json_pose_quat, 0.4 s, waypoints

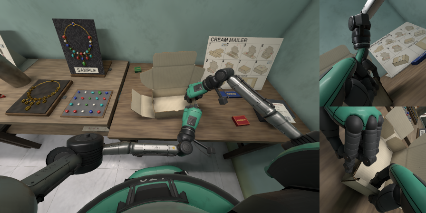R 477 -245 46, 21 -20 -96, 13 98 -18, 3, tips 9 37 123, 21 55 124, 6 56 124, -10 43 56, -22 41 51. L 399 -233 65, 70 -38 -60, -53 28 -80, 0, tips 21 -43 80, 18 -42 122, 6 -44 74, -10 -40 66, -22 -39 60. Base. Head -7 49. Camera 122 -9 524, 57 -8 -82, -12 -99 1
{"right": {"position": [0.477, -0.245, 0.046], "rotation": [0.112, 0.054, 0.988, -0.097], "gripper": 0.003, "thumb": [0.009, 0.037, 0.123], "index": [0.021, 0.055, 0.124], "middle": [0.006, 0.056, 0.124], "ring": [-0.010, 0.043, 0.056], "little": [-0.022, 0.041, 0.051]}, "left": {"position": [0.399, -0.233, 0.065], "rotation": [0.228, -0.460, 0.766, -0.386], "gripper": 0.000, "thumb": [0.021, -0.043, 0.080], "index": [0.018, -0.042, 0.122], "middle": [0.006, -0.044, 0.074], "ring": [-0.010, -0.040, 0.066], "little": [-0.022, -0.039, 0.060]}, "base": [0.000, 0.000, 0.000], "head": [-0.117, 0.850]}

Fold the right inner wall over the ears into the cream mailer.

{"right": {"position": [0.470, -0.244, 0.044], "rotation": [0.108, 0.052, 0.988, -0.099], "gripper": 0.000, "thumb": [0.024, 0.074, 0.102], "index": [0.020, 0.042, 0.118], "middle": [0.004, 0.036, 0.111]}, "left": {"position": [0.409, -0.232, 0.066], "rotation": [0.208, -0.471, 0.781, -0.353], "thumb": [0.022, -0.044, 0.081], "index": [0.015, -0.061, 0.127], "middle": [0.006, -0.044, 0.075], "little": [-0.022, -0.039, 0.059]}, "head": [-0.118, 0.849]}
